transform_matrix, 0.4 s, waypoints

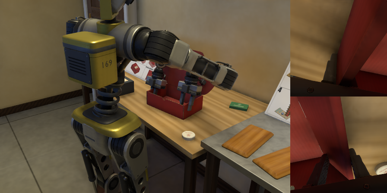R 389 -122 854, -29 1 -96, -7 -100 1, 40. L 409 107 821, -33 3 -94, -7 -100 0, 9. Base. Camera -640 -742 1461, 69 59 -42, 65 -76 -1
right matrix: 0.955 -0.066 -0.287 0.389 -0.067 -0.998 0.009 -0.122 -0.287 0.011 -0.958 0.854; gripper: 0.040
left matrix: 0.940 -0.075 -0.334 0.409 -0.070 -0.997 0.027 0.107 -0.335 -0.002 -0.942 0.821; gripper: 0.009
base: 0.000 0.000 0.000

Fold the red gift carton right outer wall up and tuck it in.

right matrix: 0.916 -0.066 -0.396 0.390 -0.129 -0.983 -0.133 -0.133 -0.381 0.173 -0.908 0.839; gripper: 0.022
left matrix: 0.921 -0.063 -0.386 0.405 -0.059 -0.998 0.023 0.107 -0.386 0.001 -0.922 0.817; gripper: 0.000
